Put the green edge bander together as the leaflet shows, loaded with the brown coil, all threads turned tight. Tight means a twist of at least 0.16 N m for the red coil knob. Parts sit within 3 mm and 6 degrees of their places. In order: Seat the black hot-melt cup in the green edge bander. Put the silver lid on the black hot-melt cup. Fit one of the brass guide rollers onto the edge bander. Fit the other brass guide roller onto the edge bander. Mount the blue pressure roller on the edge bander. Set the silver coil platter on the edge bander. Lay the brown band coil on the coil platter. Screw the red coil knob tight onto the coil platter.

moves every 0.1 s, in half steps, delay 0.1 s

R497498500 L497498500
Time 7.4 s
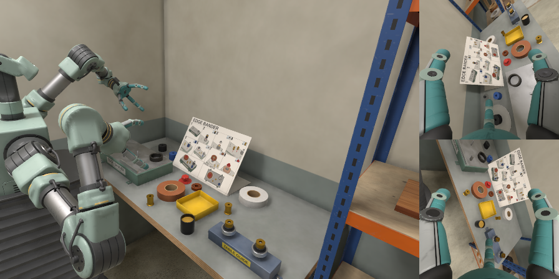C521 R441581432519558580596471498142t500418647i571541647m429541647e444609355 L413578565581543460448522418142t500582647i571459647m429459647e369525525

R497492500 L497492500
R497480500e500484500 L497482500e502486501
R497462500e500466500 L496464499e502468501
R496444499e500448500 L496446499e502452501
R496432499e500434497 L496432499e498442499
R494434501e500436497 L497434500e500444500
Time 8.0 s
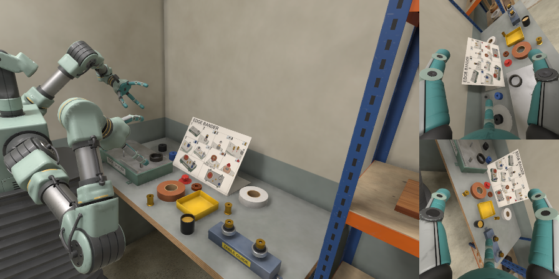C521 R442575432519558580596472498142t500418647i571541647m429541647e444601355 L413572565581543460448522418142t500582647i571459647m429459647e369518524

R496436502e500440497 L497436500e500446500
R496444502e500448500 L497446500e503450502
R497446500e499452502 L497448500e503450502
R497446500e500450503 L497446500e503448502
R496446499e500452503 L494446501e505448503
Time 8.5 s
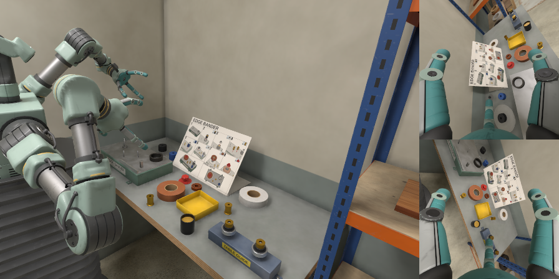C521 R442563432519558580596472498142t500418647i571541647m429541647e444589354 L413560565581543460448522418142t500582647i571459647m429459647e368507524

R496454499e500462507 L494454501e508452506
R496470499 L494470501
hold
hold
hold
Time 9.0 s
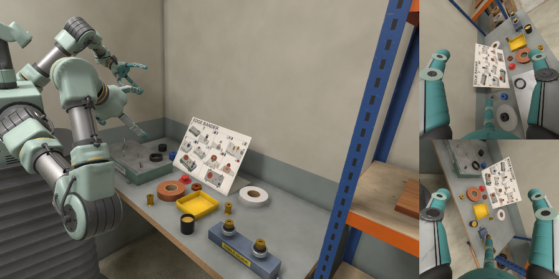C521 R441557432519558580596472498142t500418647i571541647m429541647e444584355 L413553565581543460448522418142t500582647i571459647m429459647e369500525

hold
hold
hold
R505504503497502500500t500507500i494497500m506497500
R517514504494502501500t500512500i490494500m510494500
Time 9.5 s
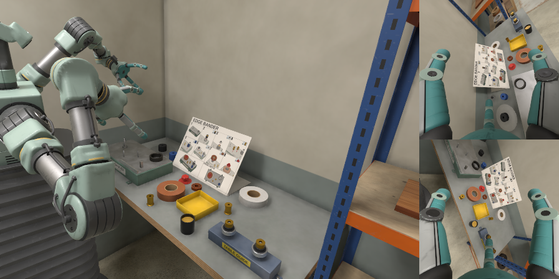C521 R442557432519558579596472497142t500420647i569540647m431540647e444584355 L413553565581543460448522418142t500582647i571459647m429459647e369500524

R534530507490506503500t500511500i490494500m510494500
R547544509486508502500t500509499i491495499m509495499
R564560511482510504500t500506500i491495500m509495500
R574574513477512505500t500505500i490495500m509495500
R583586515473516508500t500505500i490494500m510494500
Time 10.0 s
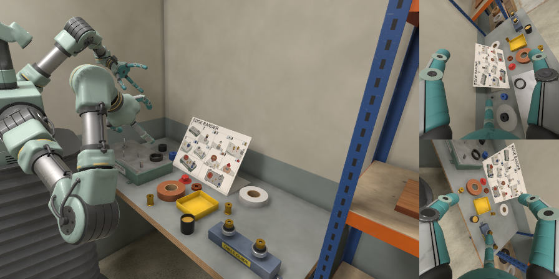C521 R453567433521566572596474495110t500435647i553531647m446531647e441587354 L413553565581543460448522418142t500582647i571459647m429459647e369500524

R586596517471518509500t500507500i490494500m510494500e491494489
R585600518469518510500t500508500i490494500m510494500e501486496
R584606520470518511500t500508500i491495500m509495500e506478499
R579610519467518511500t500508500i496498500m504498500e516472509 L497498500
R575614519468520514500t500508500i496498500m504498500e525480523
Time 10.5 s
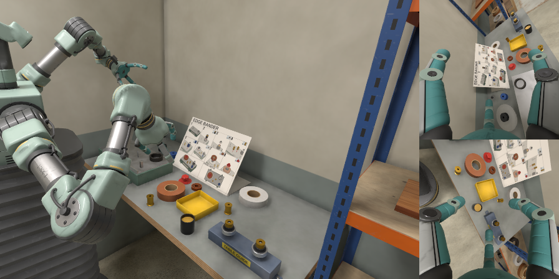C521 R471589437523581553597480489082t500446647i540523647m460523647e441584352 L413553565581543460448522418142t500582647i571459647m429459647e369500524

R568616519467520516500t500509500e536500543
R562618519467522516500t500502500i494496499m506496499e542520559
R553622523466522517500t500516497i477486493m524486493e544536570
R545626522466522517500t500505499i495497499m505497499e542542579
R534630524466522520500t500501500i506504501m494504501
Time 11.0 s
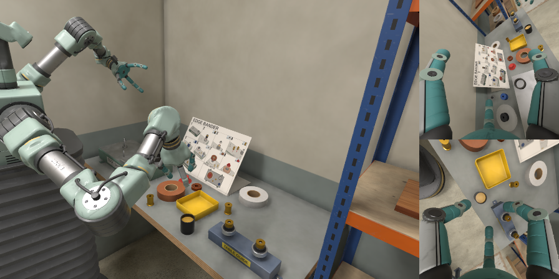C521 R484615440518594529597489478048t500461645i525514644m475514644e449587363 L413553565581543460448522418142t500582647i571459647m429459647e369500524

R525632523467522523500e535536579
R514630522467522523500e531528574
R506622519469520522500e529516570
R498606516476516517500e521514557
R496588512484512513500i501500500
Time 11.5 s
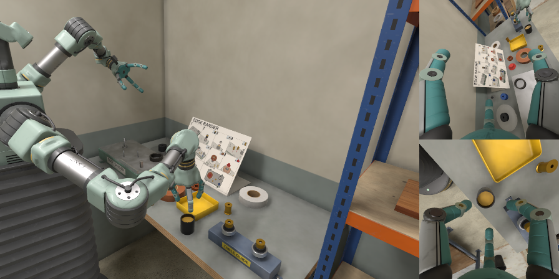C521 R487642444504600505594498465071t500456646i538522646m462522646e455592377 L413553565581543460448522418142t500582647i571459647m429459647e369500524

R494566508490508507500
R495548504494504505500
R494526501496502502500
hold
hold
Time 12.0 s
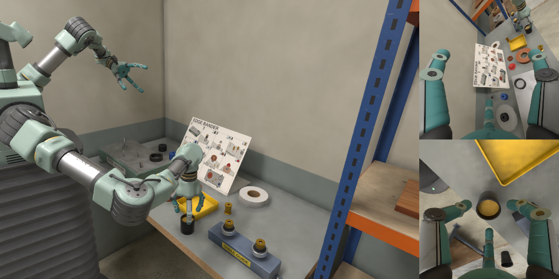C521 R487652445500600500593500462071t500456646i538522646m462522646e455596381 L413553565581543460448522418142t500582647i571459647m429459647e369500524

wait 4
R494494501
hold
hold
R497494500
hold
hold
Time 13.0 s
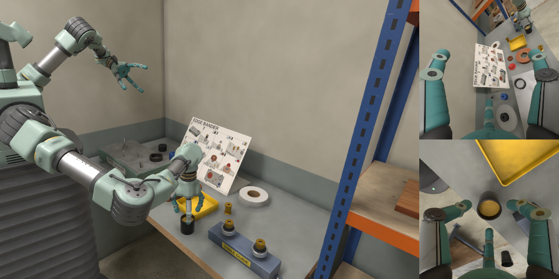C521 R486652445500600500593500462071t500456646i538522646m462522646e455595381 L413553565581543460448522418142t500582647i571459647m429459647e369500524

R497502500
R497510500
R497520500
R498528499
R498532499
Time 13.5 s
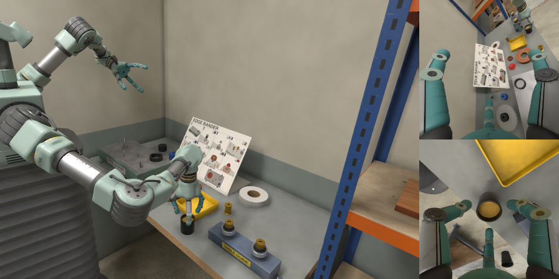C521 R486654445500600500593500462072t500456646i538522646m462522646e455597381 L413553565581543460448522418142t500582647i571459647m429459647e369500524

R497532498
R497526500
R497520500
R497510500
hold
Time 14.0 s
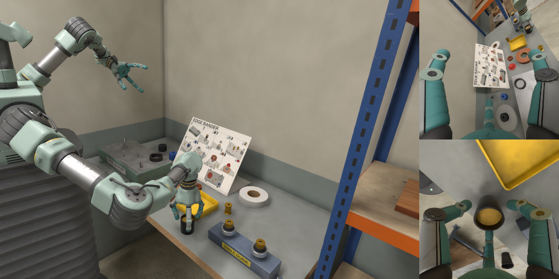C521 R487660445500600500593500462072t500456646i538522646m462522646e454599382 L413553565581543460448522418142t500582647i571459647m429459647e369500524

hold
R498496499502500501500
hold
hold
R497498500
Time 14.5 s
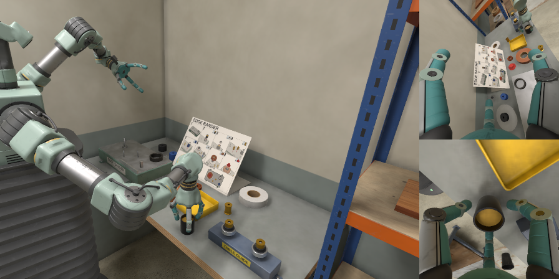C521 R487660445500600501593501462072t500456646i538522646m462522646e454600382 L413553565581543460448522418142t500582647i571459647m429459647e369500524

Rt500508500i493496500m507496500
Rt500512500i490494500m510494500
Rt500512500i490494500m510494500
Rt500511500i490494500m510494500
Rt500504499i495497499m505497499
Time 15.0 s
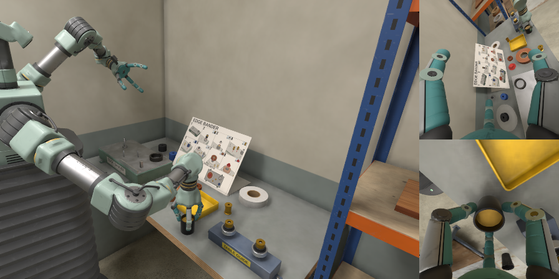C521 R487661445500600501593501462050t500468647i529517647m471517647e454600382 L413553565581543460448522418142t500582647i571459647m429459647e369500524

Rt500518492i477487488m524486488
Rt500532482i461477472m540476472
Rt500539477i455474464m545473463
R497488500t500538478i456475466m544474465 L496500502500498500500
R496476499 L497504508499494502500
R496460499i457474466 L501512516498488503500
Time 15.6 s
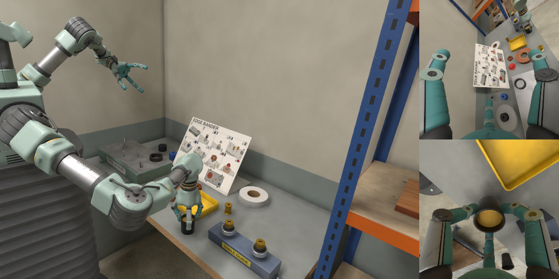C521 R487660445500600501593501462046t500470645i527516645m473516646e454599382 L413553565581543460448522417142t500582647i571459647m429459647e369500524

R496442502t500536479 L505520523497480505500
R488426514498496499500 L510528531496474509500
R474414530500490500500 L512534538495466511500
R456414552500482500500 L515540545492462511500
R440418570500476500500 L516546550492456511500e525528496
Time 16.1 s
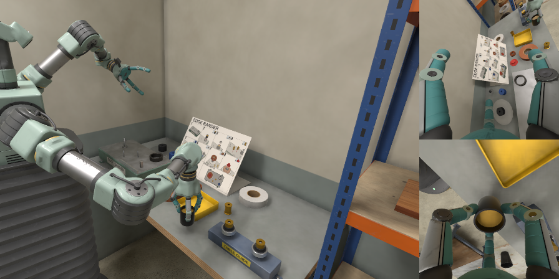C521 R484648447500600500594500465046t500470645i527516645m473516646e457593383 L416559571584547472461517409142t500582647i571459647m429459647e374505523

R428426584500472500500 L516548553489454512500e516520499
R424430591500470500500e532464576 L517550556489454512500e510512500
R423432592500470500500e532456584 L516548553487454511500e509512501
R423432592500470500500 L516546550487456511500e510514503
R423432592500470500500 L515542545489460509500e510512503
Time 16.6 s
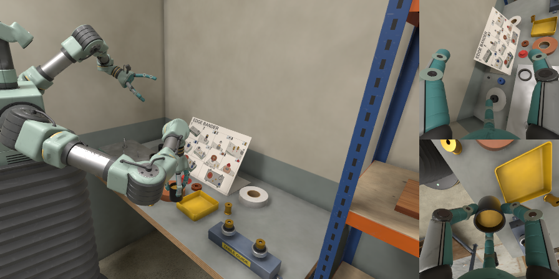C521 R471634465500600500599500484046t500470645i527516645m473516646e463585397 L420569583585552496491507401142t500582647i571459647m429459647e376507523

R423432592500470500500e520452600 L512536538490466507500e510514503
R423432592500470500500 L510526531494474505500e510514503
R423434592500470500500 L505518523495480504500e508512503
R425434589500470500500 L502510514496486502500e505508503
R428438584500470500500 L500504507
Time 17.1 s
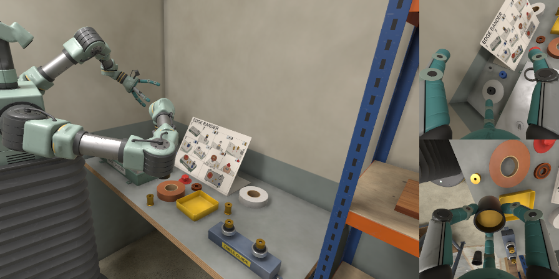C521 R455621484500600500600500506046t500470645i527516645m473516646e466576418 L423576591582557510512501401142t500582647i571459647m429459647e377509523

R437442575500474500500
R445452564500478500500
R455462549500484500500
R467472536500488500500
R478480524502492501500
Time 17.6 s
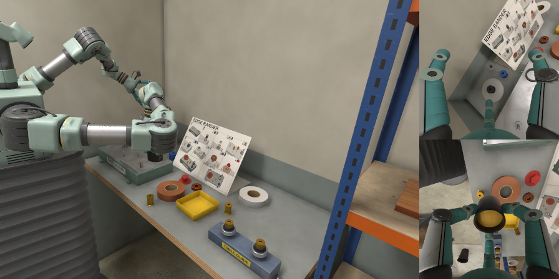C521 R444611498500600500597500522046t500470645i527516645m473516646e464569434 L423577591581557511514500401142t500582647i571459647m429459647e377509523

R487486511i457473466
hold
hold
R498496499
hold
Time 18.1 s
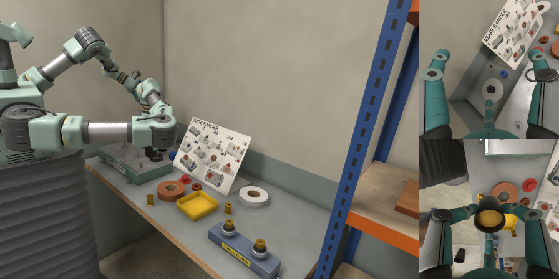C521 R442609500500600500597500525046t500470645i527516645m473517646e464568436 L423577591581557511514500401142t500582647i571459647m429459647e377509523

hold
hold
R498498499 L496496499
L494496498
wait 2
L497496498
hold
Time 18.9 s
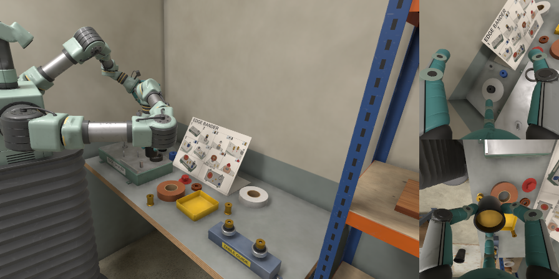C521 R442610500500600500597500525046t500470645i527516645m473517646e464568436 L422577591581557511514500401142t500582647i571459647m429459647e377508523

hold
Le496498509
Le481484516
R497496498 Le465472525
Le456466530
Le460472528
hold
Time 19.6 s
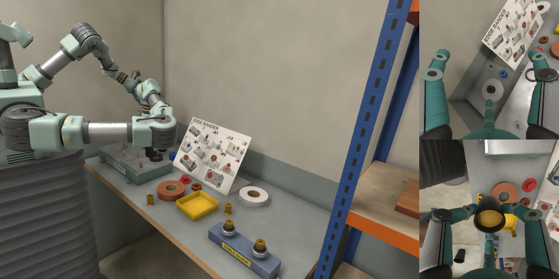C521 R442610500500600500597500525046t500470645i527516645m473517646e464568435 L422577591581557511514500401142t500582647i571459647m429459647e371502526

hold
hold
hold
B502497505
Rt500536480i458472466m544473465 B508490518
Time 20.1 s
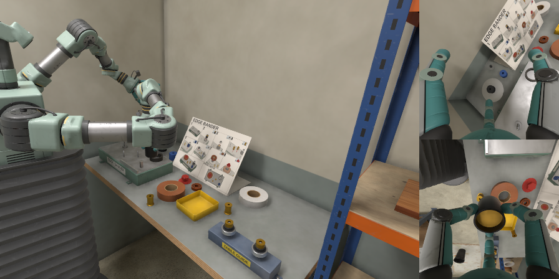C521 R442610500500600500597500525046t500470645i527516645m473517646e464568436 L423577591581557511514500401142t500582647i571459647m429459647e369501527

B517479537
B525470553
B530464563
B531463565
B529466561
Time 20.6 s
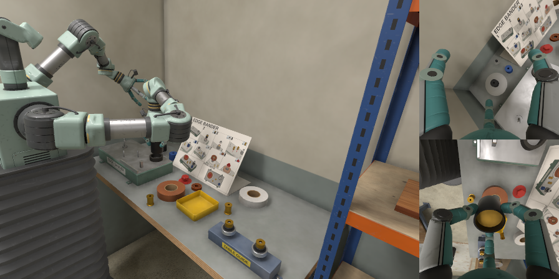C521 R449610513499600500592500540046t500470645i527516645m473516646e483568456 L416577600579557524529500404142t500582647i571459647m429459647e374502529

B522474549
B514484531
hold
hold
hold
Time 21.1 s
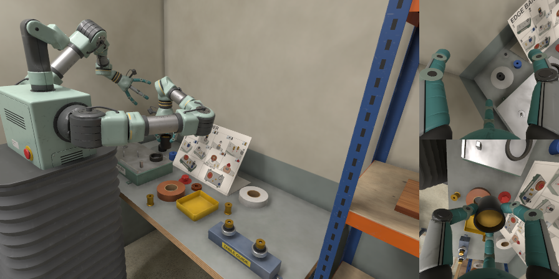C521 R453610525499600500586500551046t500470645i527516645m473516646e492568469 L409577607575557533541500409142t500582647i571459647m429459647e375501530

hold
hold
hold
hold
hold
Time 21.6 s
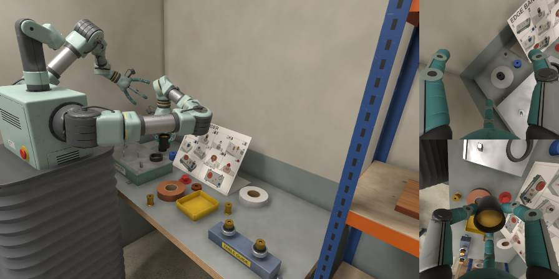C521 R453610524499600500586500550046t500470645i527516645m474516646e492568468 L409577606575557533541500409142t500582647i571459647m429459647e375502530

hold
hold
hold
hold
hold
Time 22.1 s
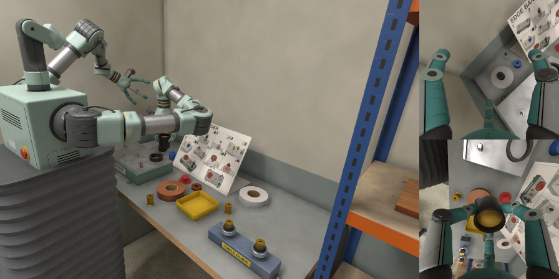C521 R453609524500600500586500551046t500470645i527516645m474516646e492568468 L409576606575557533541500409142t500582647i571459647m429459647e375501530

R493502508500498500500m543473465
R488508517500494500500
R479518535500488500500
R472528548500484500500i457473465
R464538564500478500500
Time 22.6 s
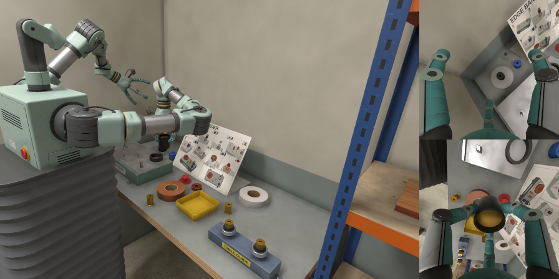C521 R451612528499600500584500554046t500470645i527516645m473516646e489569472 L409577606575557533541500409142t500582647i571459647m429459647e375501530

R459548579500476500500
R453554592500472500500e438530573
R450558597500470500500
R448558595503468500500
R453556589503470500500e427510569 L497496497
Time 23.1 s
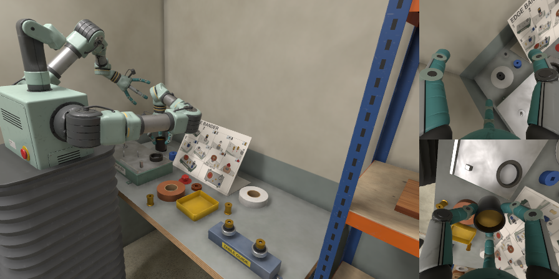C521 R442623545499600499573501568046t500470645i527516645m473516646e477574487 L409577607575557533541500409142t500582647i571459647m429459647e375501530

R461554573503476500500e436514554
R473550555502482499500
R480540536502488499500m542472464
R488530523500492500500
R493516511
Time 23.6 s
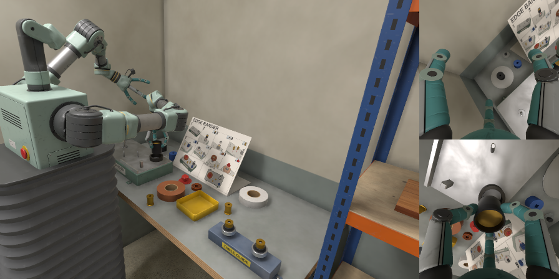C521 R436634559499600499562501579046t500470645i527516645m473516645e466577496 L408576607575557533541500409142t500582647i571459647m429459647e375501530

R497506503501498502500
hold
hold
hold
hold
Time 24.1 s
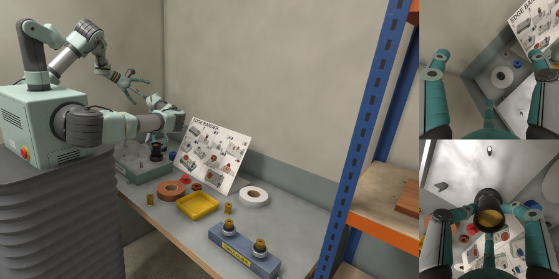C521 R435636560499600500561501579046t500470645i527516645m473516645e465578496 L409576606575557533541500409142t500582647i571459647m429459647e375501530

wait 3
R501496494
R499498493502500499500
R499500493
R499506493
R499508496
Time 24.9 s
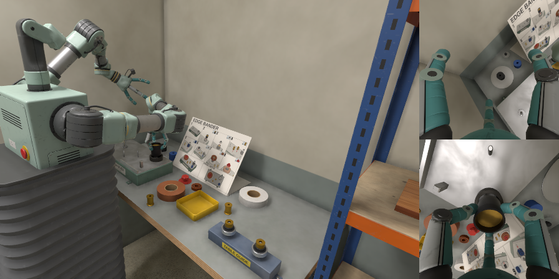C521 R435636559499600500561500579046t500470645i527516645m473516645e466578495 L409577606575557533541500409142t500582647i571459647m429459647e375501530

R499510496
R499510498
R499510498
R500510497
R499510496
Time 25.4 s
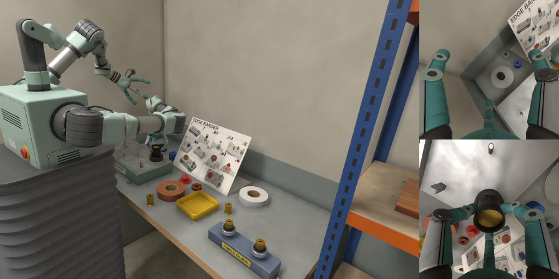C521 R435639559499600500561500579046t500470645i527516645m473516645e466580495 L409577607575557533541500409142t500582647i571459647m429459647e375501530

R499510496
R499512496
R500512497
R500512497
R499510498
